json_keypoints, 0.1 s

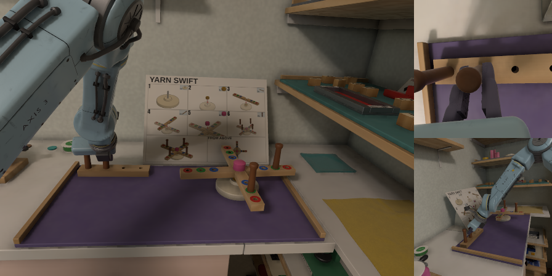R 634 -85 63, 60 9 -79, 13 -99 -1, 15. Camera -78 -294 418, 92 -9 -38, -8 -100 5
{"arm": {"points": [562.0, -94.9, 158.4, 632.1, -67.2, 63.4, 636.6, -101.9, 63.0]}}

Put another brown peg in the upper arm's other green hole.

{"arm": {"points": [562.1, -95.7, 175.4, 632.8, -72.7, 80.3, 636.1, -98.5, 80.1]}}
